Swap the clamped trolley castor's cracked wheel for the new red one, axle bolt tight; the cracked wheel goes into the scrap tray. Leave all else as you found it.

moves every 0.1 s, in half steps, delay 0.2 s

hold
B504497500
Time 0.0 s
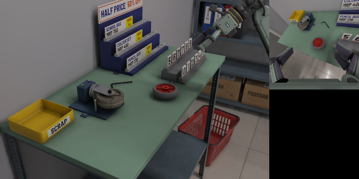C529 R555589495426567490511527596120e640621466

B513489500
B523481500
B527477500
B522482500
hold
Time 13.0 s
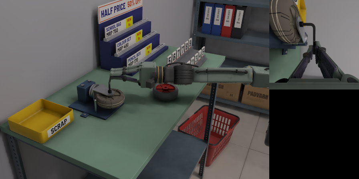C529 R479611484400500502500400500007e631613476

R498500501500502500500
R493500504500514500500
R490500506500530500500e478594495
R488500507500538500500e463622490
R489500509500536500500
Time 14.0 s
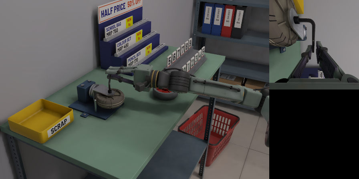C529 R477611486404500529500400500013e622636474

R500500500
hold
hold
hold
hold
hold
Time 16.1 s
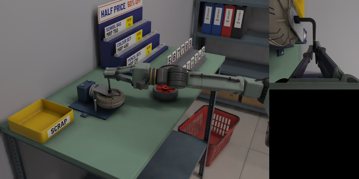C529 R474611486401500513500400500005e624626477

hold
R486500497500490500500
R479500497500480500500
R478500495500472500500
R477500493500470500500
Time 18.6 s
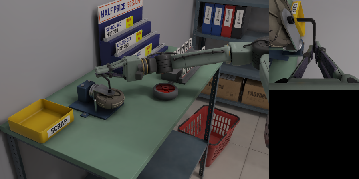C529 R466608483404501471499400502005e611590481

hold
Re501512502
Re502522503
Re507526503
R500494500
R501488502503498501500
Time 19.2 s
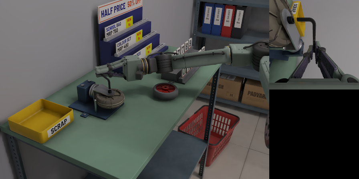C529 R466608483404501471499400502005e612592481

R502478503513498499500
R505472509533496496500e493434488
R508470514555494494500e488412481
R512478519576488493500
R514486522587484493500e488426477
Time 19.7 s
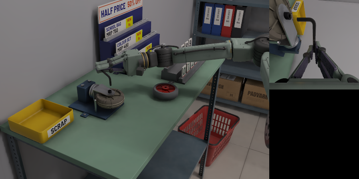C529 R467603485405509470497402480005e611582479

R515488524594478492500e492458486
R515488524591474491500e492486495
R516490526591468491500e487496501
R516490526591460491500e479502504
R514490527585456490500e469496503
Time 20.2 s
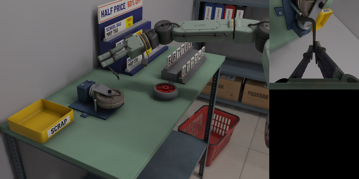C529 R471600490412537470502440420005e609572476

R515490528584450488500e460500504
R516488526580446488500e455500504
R516488526574442487500e449508506
R516488526573434485500
R516496526568430484500
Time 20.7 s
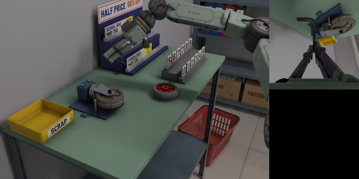C529 R475597497429566475539507408005e601572477

R516504523562428483500
R516514523558424483500e436502495
R515526524554420481500e434512496
R515538524547416478500
R516542523542416476500
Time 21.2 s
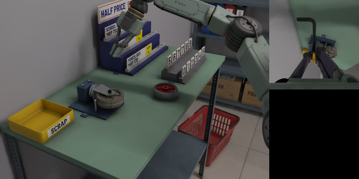C529 R479597503455587481586537466005e585571476

R517542524538412474500
R517542524531410474500
R515542524525410473500
R516542526520406471500
R515540524513408468500
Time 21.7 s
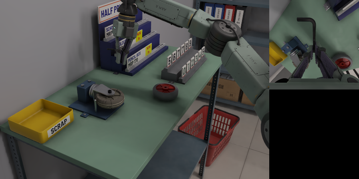C529 R484609511490599491583513554005e565574472

R517540524508408467500
R517540524502408466500
R516540526497408464500
R515540524491414463500
R512542519492430468500
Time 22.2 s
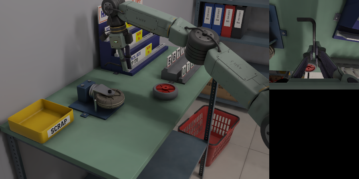C529 R488618516519598500526495596005e551578467

R508544514495450477500
R505546509497470488500
R501542506497488495500
R498532501
R499520498
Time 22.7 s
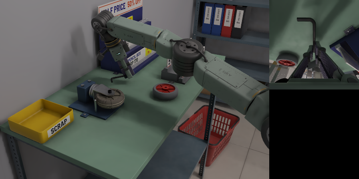C529 R491629520538592509479500598005e539585461

R500508500
hold
hold
R500500500500500500510
R500500500500500500509
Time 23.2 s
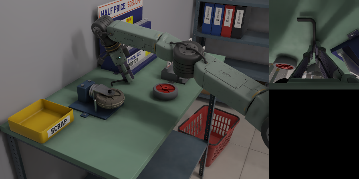C529 R491632520538592508478501598005e540587462

hold
hold
hold
hold
hold
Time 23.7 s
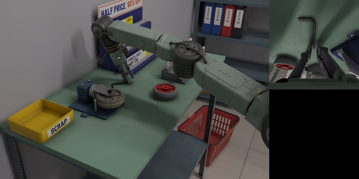C529 R491632520538592508478500598015e540587462

R500490500
R500476500
R499456498501502502500
R499444494504508502506
R496440482508526509500
R490446469512544516500
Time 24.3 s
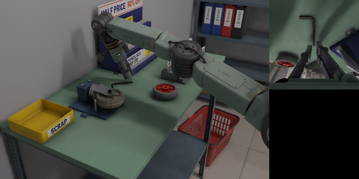C529 R491628520537592508479500598015e538586460

R489456455516566523500
R484462444517582527500
R484466440515590528500e572456529
R482466436513596529500e570458522
R482468436509598530500
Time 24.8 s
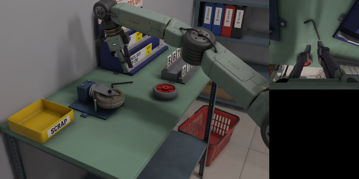C529 R488615512526596505523489597021e549576465

R479468435506600529500
R481474434502602522500
R478482431501604516500
R481494432499606510500e522488501
R481500432499608506500e509494499
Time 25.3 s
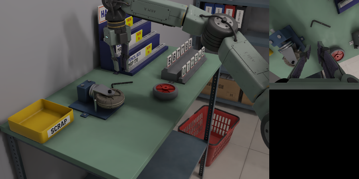C529 R483607495504600501590496543021e564567469

R480504430499610503500e498504501
R481504432500608500500e492502498
R482506433500604500500e487510501
R484504440500596500500e488502496
R488504454500576500500
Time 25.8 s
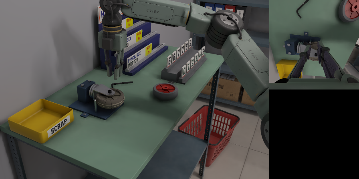C529 R478606477500600500587501451021e566565468

R491502470500550500500
R495502484498526501500
hold
hold
hold
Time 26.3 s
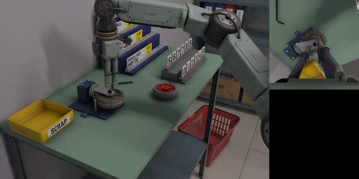C529 R475607467500600501547501412021e564564467

R500510500500506500500
R502520499500512500500
R502530499500516500500
R499534498500514500500
R500530500
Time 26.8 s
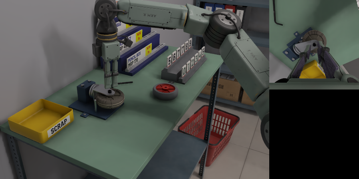C529 R476609467499600500543501410021e565564467

R500520500500502500479
R500510500500498500500
R500502500500492500500
R500498500500482500500
R502498499500470500500
